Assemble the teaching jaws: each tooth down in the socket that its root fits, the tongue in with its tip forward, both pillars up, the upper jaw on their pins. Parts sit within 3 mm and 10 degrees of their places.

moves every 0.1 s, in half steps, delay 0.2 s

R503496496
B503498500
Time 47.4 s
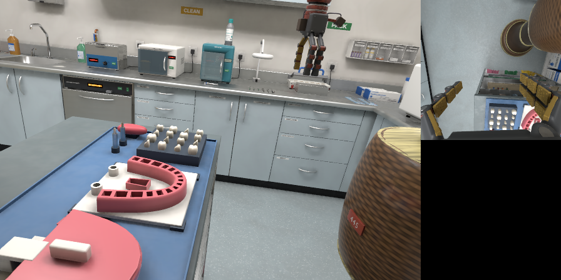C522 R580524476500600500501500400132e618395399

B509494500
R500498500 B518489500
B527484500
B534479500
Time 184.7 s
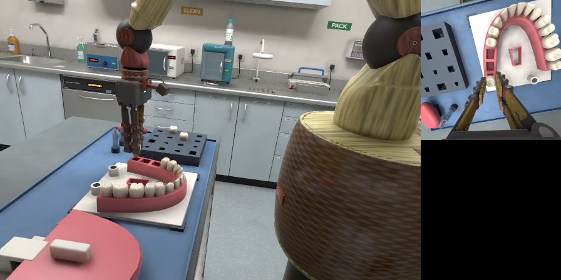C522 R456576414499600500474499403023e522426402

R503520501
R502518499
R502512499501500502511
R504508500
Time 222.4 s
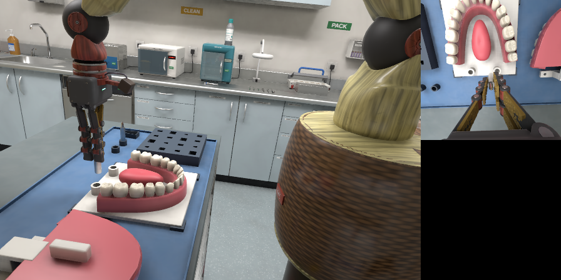C522 R440571384499600501490501401013e516429386

hold
hold
R504496503
hold
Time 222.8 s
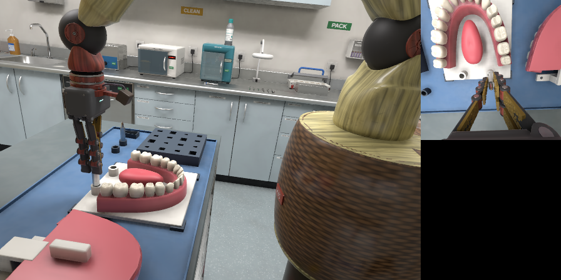C522 R441575382500600500490500401013e515431385

hold
R502498504
R501498506
hold
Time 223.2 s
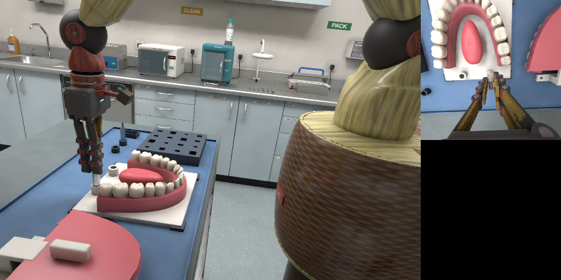C522 R441575381500600500490500401013e515431385

hold
R503496501
hold
hold
R503496501
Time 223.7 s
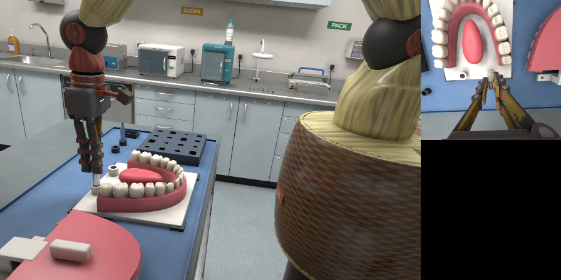C522 R441575382500600500490500401013e515431385

hold
R503500501
R503502501
R503506501
hold
R504502503
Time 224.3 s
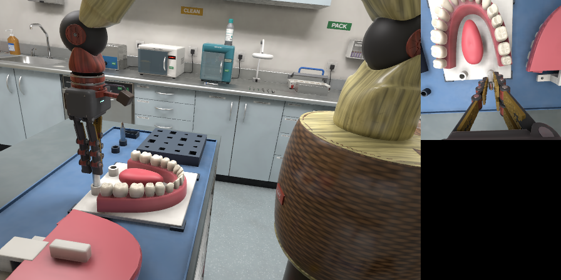C522 R441576382500600500490500401013e514431385

hold
hold
hold
R503506501
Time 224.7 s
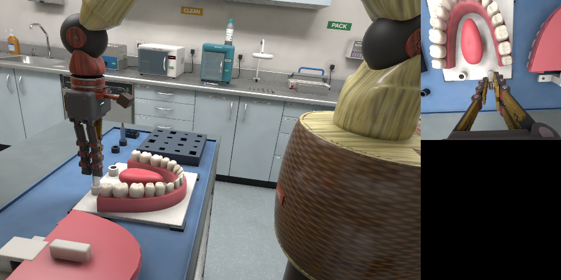C522 R441576382499600500490500401013e514432385

R503516501
R503520501
R503516501500500500515
R503508501
R503502501
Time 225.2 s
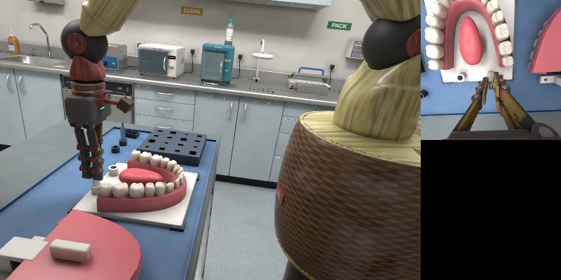C522 R441580382500600500490500401013e513434385

hold
hold
hold
hold
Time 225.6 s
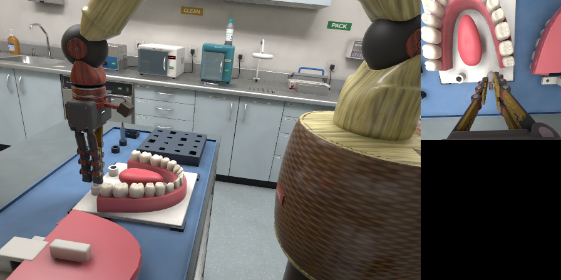C522 R441581382499600501490500401021e512435385

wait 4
R504496503
hold
R504496503
hold
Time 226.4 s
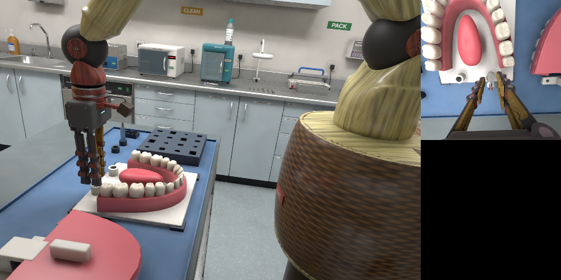C522 R441581382500600500490500401029e512435385

hold
R503472501
R502444504
R499414516
R498410534
R495434569
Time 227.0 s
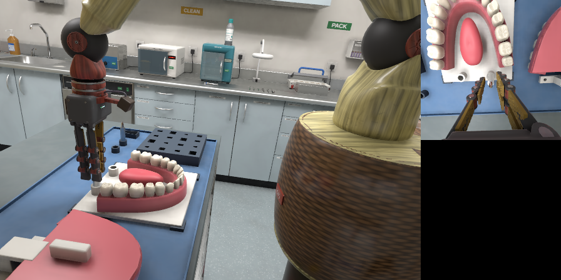C522 R441576382499600500490500401029e515431385

R490470600
R487494619
R486498621
R490496620
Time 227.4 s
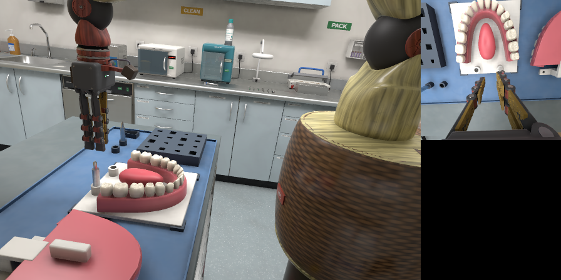C522 R439563397499600500490500401029e518426395

R491496617
R491496617
R487496619
R487498619
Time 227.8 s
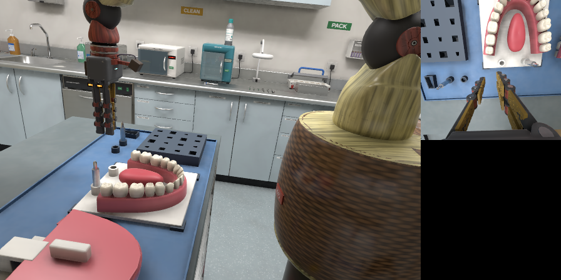C522 R437564421500600500490500401029e517429407

R488500616
R489504613
R490510606
R495530578
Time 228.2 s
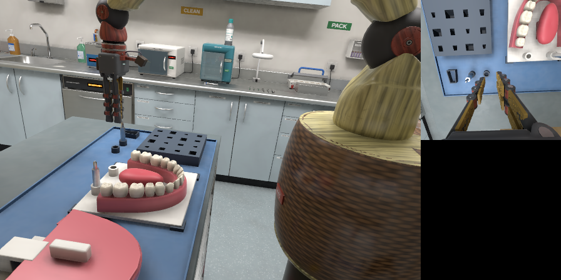C522 R434564443500600500490500401029e515433416

R496540544
R501532511
R502510499
hold
